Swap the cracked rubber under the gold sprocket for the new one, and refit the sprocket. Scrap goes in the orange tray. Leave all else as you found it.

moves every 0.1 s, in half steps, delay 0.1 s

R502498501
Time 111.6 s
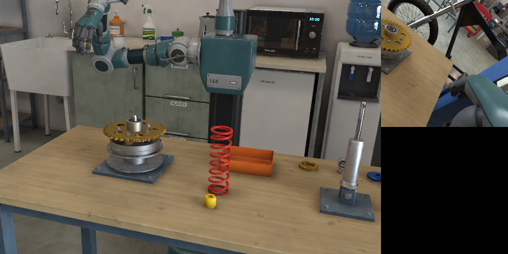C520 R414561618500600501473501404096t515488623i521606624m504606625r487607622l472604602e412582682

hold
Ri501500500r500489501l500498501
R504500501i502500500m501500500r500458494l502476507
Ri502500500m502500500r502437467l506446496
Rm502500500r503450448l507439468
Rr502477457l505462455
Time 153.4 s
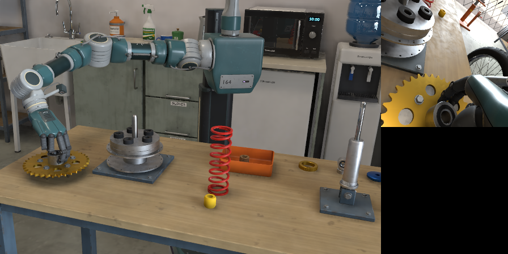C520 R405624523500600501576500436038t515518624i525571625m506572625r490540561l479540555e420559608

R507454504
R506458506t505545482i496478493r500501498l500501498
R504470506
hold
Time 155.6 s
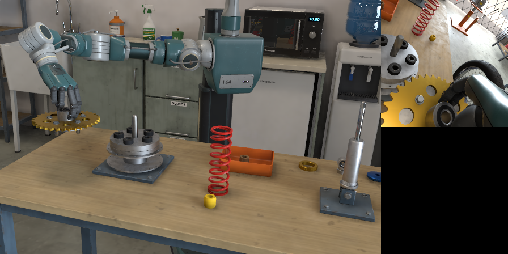C520 R416590526500600500577500436038t515518624i523571625m505572625r490542556l478542551e418558615

R597436530
R605452533
R609464532501498498500
R611480533
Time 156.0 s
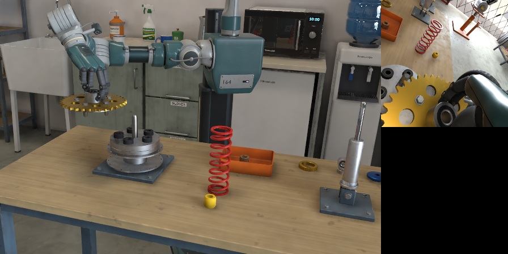C520 R435579532499600500578501437038t514518624i523571625m505572625r490543556l478542551e417564617

R609494532501496498500
R595510530e498524506
R578522524e500528506
R549528516e499528508
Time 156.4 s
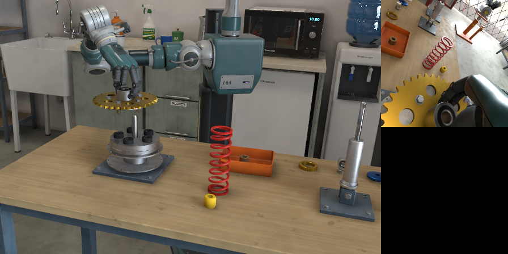C520 R455580537499600500579501439038t514518624i523571625m505572625r490543556l478542551e417570618

R527522507e500522506
R509516505e500516506
Re500504500
R501492503
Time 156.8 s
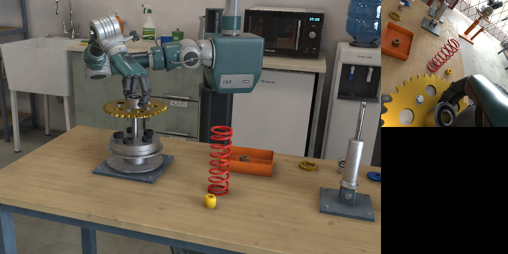C520 R460585539500600500579500439038t514518624i523571625m505572625r490543556l478542551e417575619

hold
hold
hold
R501494503
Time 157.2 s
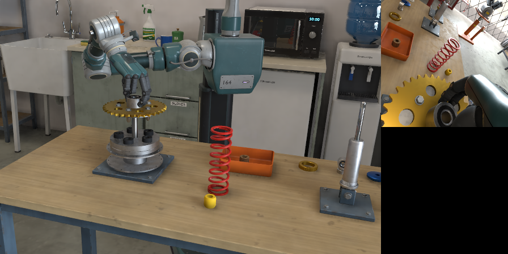C520 R460585539500600500579500439038t514518624i523571625m505572625r490543556l478542551e417574619

R500496500
hold
hold
hold
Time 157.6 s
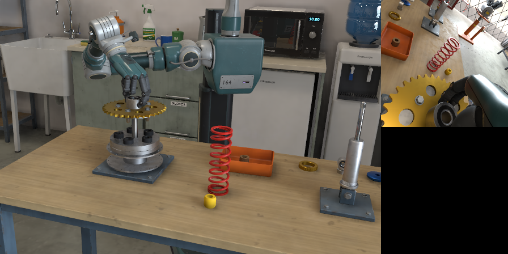C520 R460585538500600500579500439038t514518624i523571625m505572625r490543556l478542551e417574619

hold
R501498503499502502500
R502504501499504502500
R502516501
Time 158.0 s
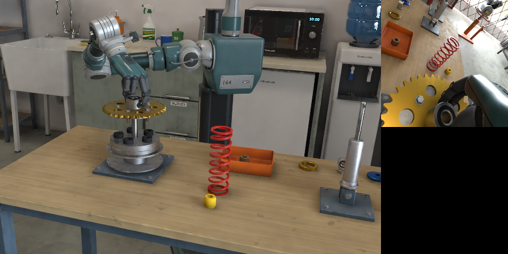C520 R460586538500600500579501438038t514518624i523571625m505572625r490543556l478542551e417575619

R504524501
R503528503
R501528503
R501528503
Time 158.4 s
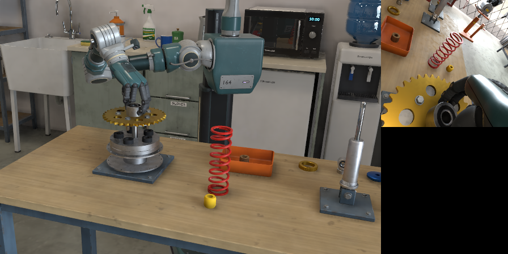C520 R460592538500600500578501438038t514518624i523571625m505572625r490543556l478542551e417578619

R501526503
R503522503
R503518503
R501514503
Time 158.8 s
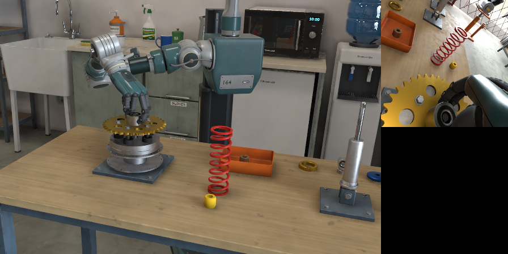C520 R460598538499600500578501438038t514518624i523571625m505572625r490543556l478542551e418583621

R501512503
R501510503
R501506503
R501502503
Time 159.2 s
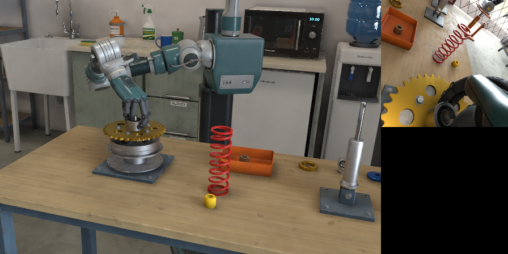C520 R460602538500600500578501438038t514518624i523571625m505572625r490543556l478542551e418586621

R503500503
hold
hold
R501494503
hold
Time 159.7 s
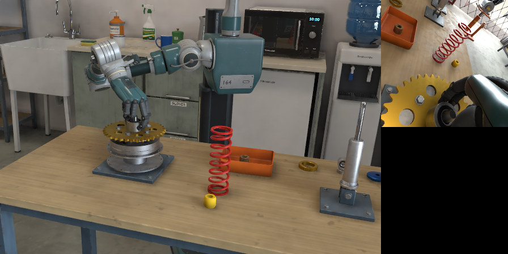C520 R460603538499600500578500437038t514518624i523571625m505572625r490543556l478542551e418586622

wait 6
R501498503t504533490i499484496m500484494
Rt501510499i500495499m500495499
Rt500499500i500501500m500501500
Rt500499500i499501500m500501500
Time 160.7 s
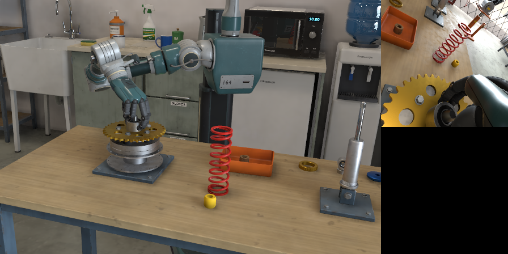C520 R460602538500600500578500438039t515518624i524571625m505573625r490543556l478542551e418587622

Rt500499500i499502500m500502500
Rt500499500i500502500m500502500
Rt500494500i500506500m500506500r500499502l500499501
Ri500508500m501507500r500498504l501498503
Rt500497500i500505500m501504500l501497504
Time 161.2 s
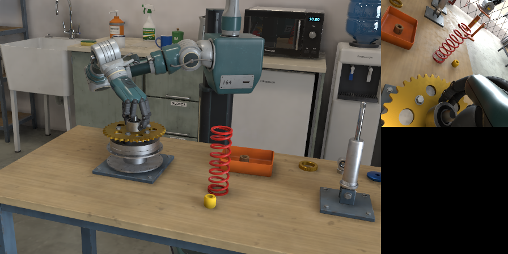C520 R460602538499600500578500438047t514514625i523576625m505577626r490543556l478542551e418586621

Rt501501500r500499506l501499505
R503496503t501499500i500503500m500503500
R503484503t501493500i500509500m500508500r500500504l500499502
R501464503t500491500i500510500m500510500l500500502
